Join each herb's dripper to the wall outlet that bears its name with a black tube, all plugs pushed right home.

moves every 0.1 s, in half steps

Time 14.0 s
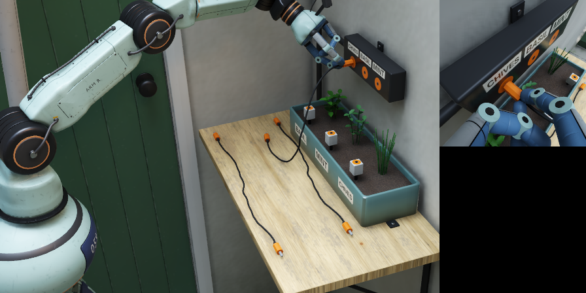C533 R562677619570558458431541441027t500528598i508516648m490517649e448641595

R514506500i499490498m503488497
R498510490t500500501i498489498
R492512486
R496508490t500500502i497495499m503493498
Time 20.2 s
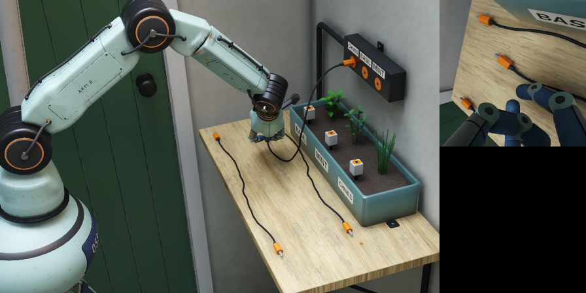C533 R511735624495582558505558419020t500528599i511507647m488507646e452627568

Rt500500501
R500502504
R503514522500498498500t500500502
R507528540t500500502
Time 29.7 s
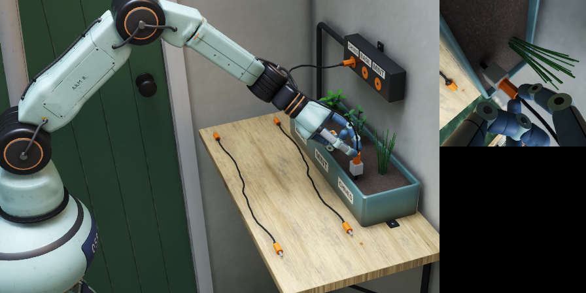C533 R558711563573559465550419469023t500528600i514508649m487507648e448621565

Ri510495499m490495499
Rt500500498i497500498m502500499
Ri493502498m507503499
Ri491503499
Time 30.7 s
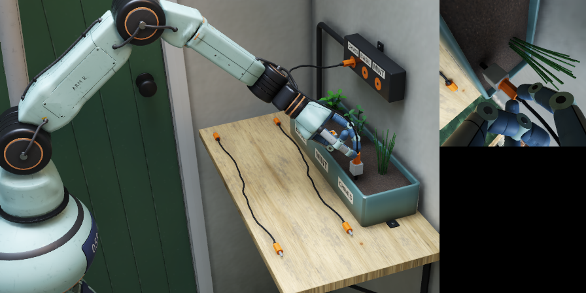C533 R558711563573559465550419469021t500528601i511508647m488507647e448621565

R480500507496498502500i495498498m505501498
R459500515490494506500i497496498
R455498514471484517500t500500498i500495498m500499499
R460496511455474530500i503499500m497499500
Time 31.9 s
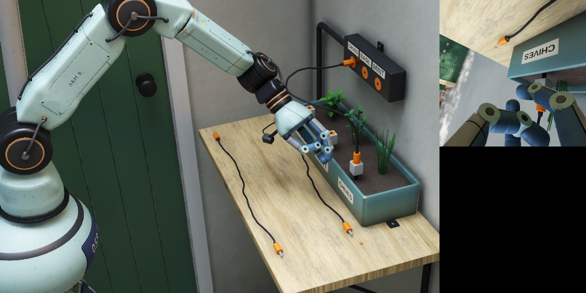C533 R542713559555568451576485564021t500528601i512507646m488507646e444617567

R505514470464458551500
R505512470466456551500
R507512468466454551500
R507514468470454553500
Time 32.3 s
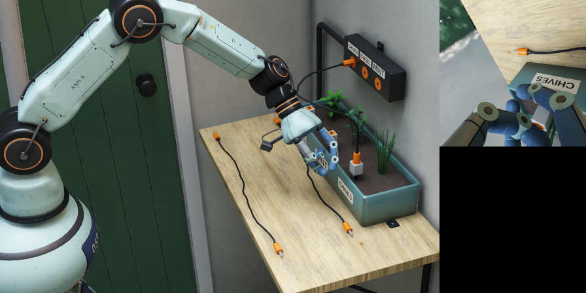C533 R543716552545573448548530583020t500527599i512507646m488507646e447620565

R505514468474454553500t500501501
R505514470476452553500
R507518474478450553500t500501502
R509524478482448551500t500501502
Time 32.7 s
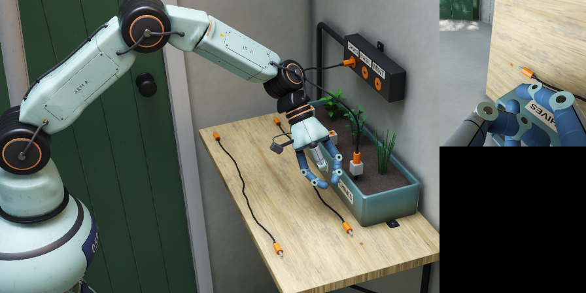C533 R544720546533579448499555583021t500528600i512507646m488507646e451625562

R513540480486454546500t500500501
R515556484489462536500t500499498
R516560493493478520500
R514552498
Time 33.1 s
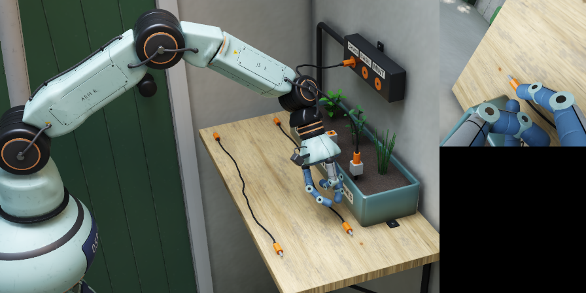C533 R547731542526582449463557573021t500528600i512507646m488507646e458634561

R508532500
hold
hold
Rt500501501
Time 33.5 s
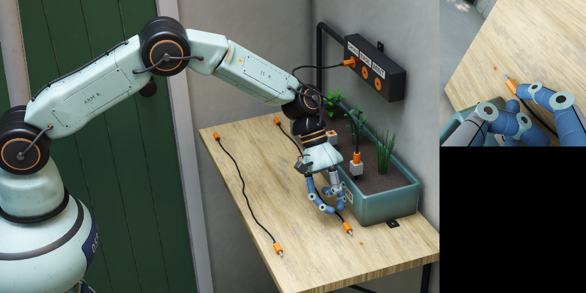C533 R548735542526582449463557573021t500527599i512507646m488507646e460637561

Rt500501502
R502504502500492500500t500501502
R508512504500480500500t500500501
R512520504500470500500t500499498
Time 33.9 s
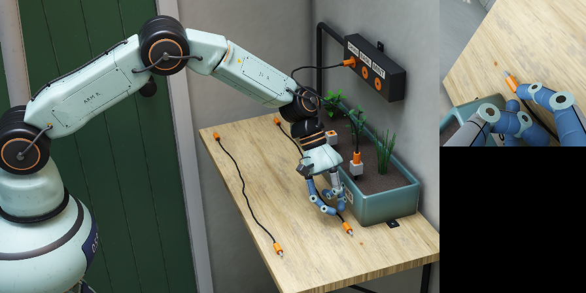C533 R549736543531582452455557569021t500528601i512507646m488507646e459637561

R514524506500466500500
R514528508502468500500
R510536506502472500500
R496534500
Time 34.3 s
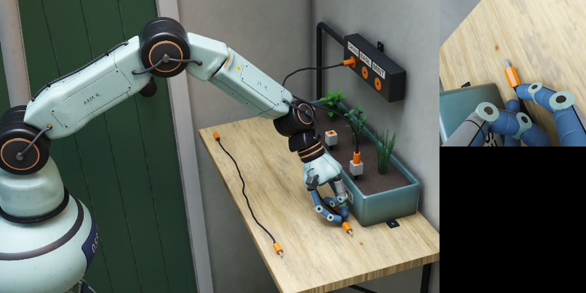C533 R552744545541582460441557557020t500527599i512507646m488507646e460637559

R474518493500506500500
R458502491500520500500t500501501
R450500488500524500500t500501502
R460492491500524500500t500501502
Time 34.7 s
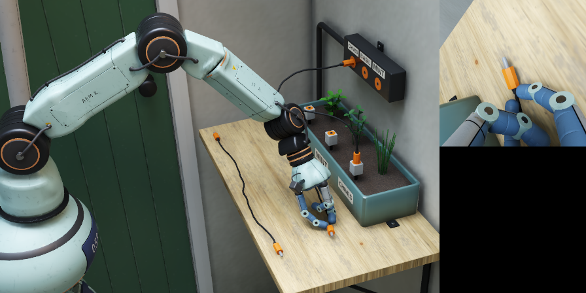C533 R543745542535582455450557565021t500528601i512507646m488506646e458635560

R480474499500522500500t500500501
R496466508500524500500t500499498
R506474514500530502500
R509482516498534502500
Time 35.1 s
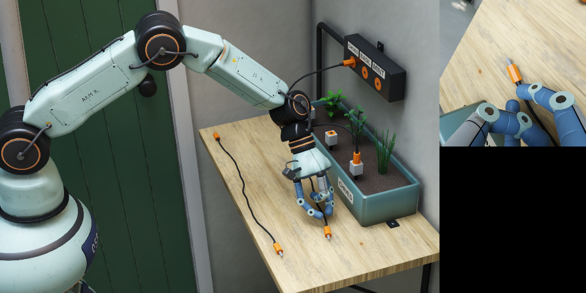C533 R542738544525582449464557574021t500527599i512507646m488507646e458634562

R511484516498536500500
R509484516500536500500
R509486516500534500500
R508488512500526500500t500501501
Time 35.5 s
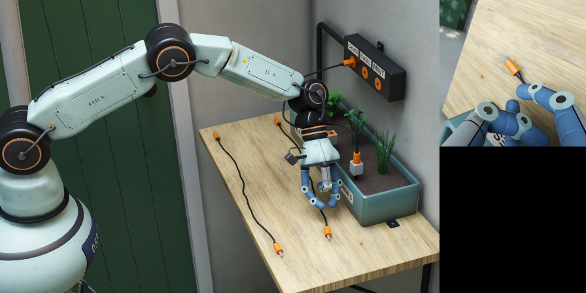C533 R543735547511582444485557581020t500527599i512507646m488507646e461643565

R504494506500514500500t500501502
Rt500501502
Rt500500501
Rt500499498
R498506494500502500500
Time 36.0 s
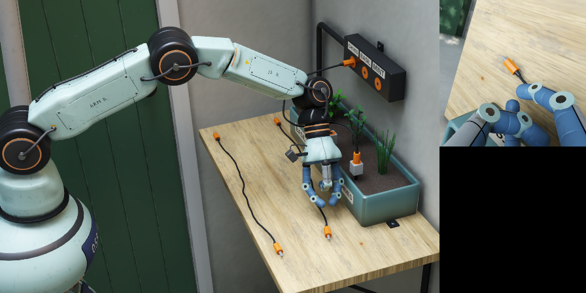C533 R544735548509582444488557581021t500528601i512507646m488507646e462645565

R497520478500510500500
R497534468498516500500
R497540464498518500500
R497536472500514500500t500500501
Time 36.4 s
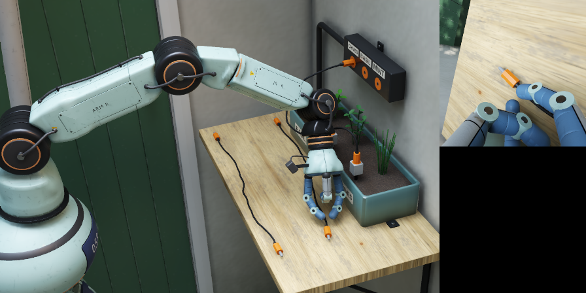C533 R543741542503582443496557582020t500527599i512507646m488507646e465651563

R496528486
R498518496500502500500t500501502
Rt500501502
hold
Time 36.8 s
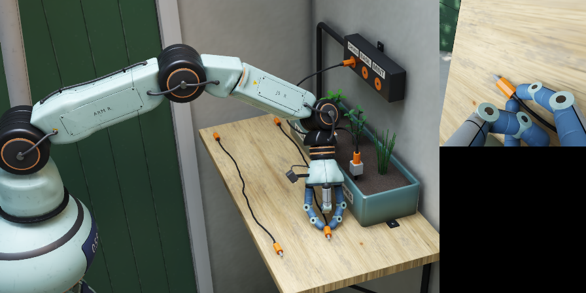C533 R542745540501582443499557582021t500528601i512507646m488506646e466654562

Rt500499498
Ri500500501m500501501
Ri500501501m500502501
hold
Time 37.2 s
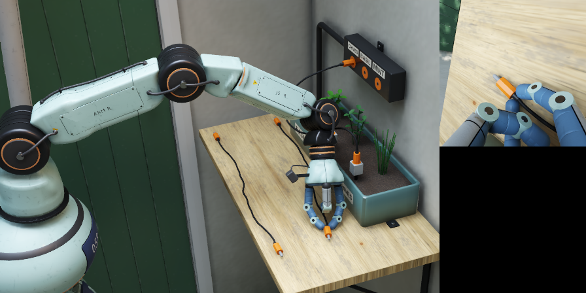C533 R542745540501582443499557582020t500527599i512507647m488506647e466654562

Ri500501501m500503501
Ri497499501m503500501
Rt500501501i494497500m507498500
Rt500501502i494497500
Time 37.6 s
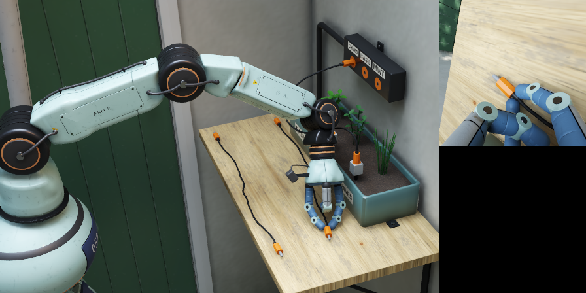C533 R542745540501582443499557582018t500527600i510506648m490506648e466654562

Rt500501502i493497499m507498499
Ri490497496m509498497
Rt500499498i488497494m511498496
Ri488500495m513498494
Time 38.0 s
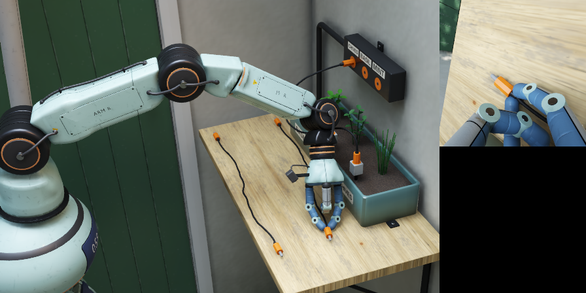C533 R542745540501582443499557582016t500528601i509503649m491504648e466654562

hold
hold
hold
hold
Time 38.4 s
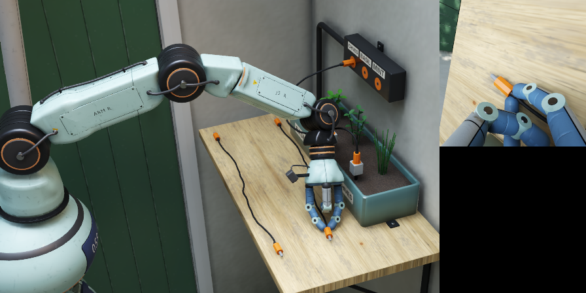C533 R542745540501582443499557582015t500527599i509503649m491504648e466654562

R500492498
R500482500
R500472500
R500468500
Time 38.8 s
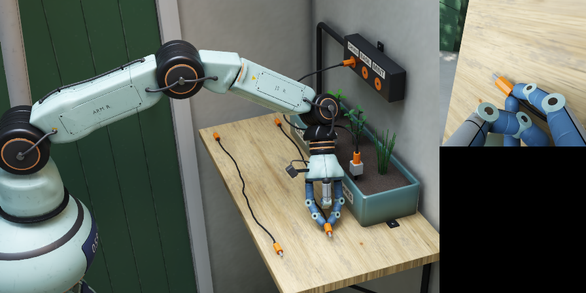C533 R542741540501582443498557582015t500527599i509504649m491504648e465652562

R502466500
R502470500
R500484500
hold
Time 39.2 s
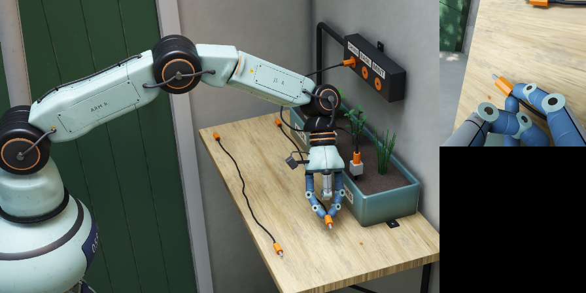C533 R542736540501582443499557582015t500527599i509504649m491504648e464648562

hold
hold
hold
hold
R500476504
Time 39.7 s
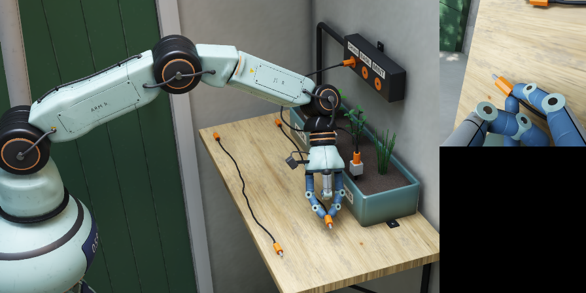C533 R542736540501582443499557582015t500527599i509504649m491504648e464648562

R498450508498498500500
R493432522494482504500
R487426536490466510500
R484436547486452514500
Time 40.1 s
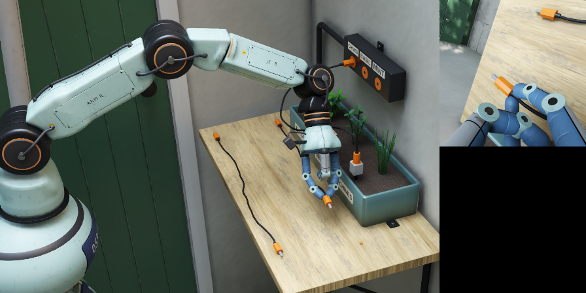C533 R541722544506580440486560578015t500527599i509504649m491504648e459638564

R484450551479442517500
R490456554475440519500
R496456554475442519500
R500456550473442519500
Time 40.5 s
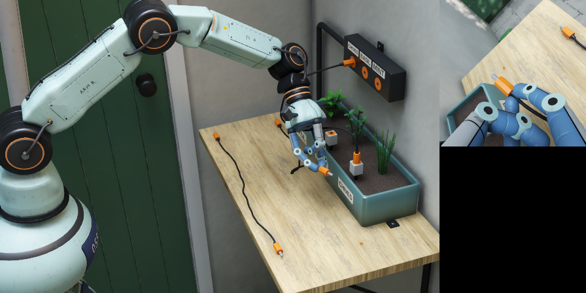C533 R539711556525570434447567552015t500527599i509504649m491504648e451628571

R504452548471442519500
R510450546469444519500
R514450545467446519500
R517452543465448519500
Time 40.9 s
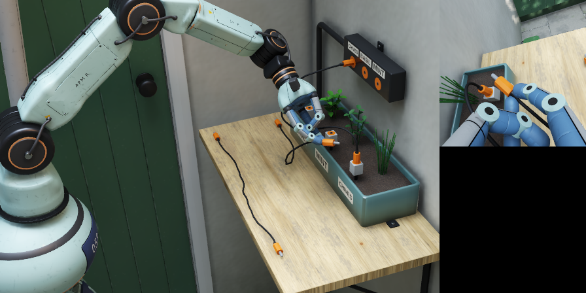C533 R542700566545559433424565507015t500527599i509504649m491504648e445622575

R519450541463448519500
R523450539461448517500
R525450539461450517500
R531454539457452517500
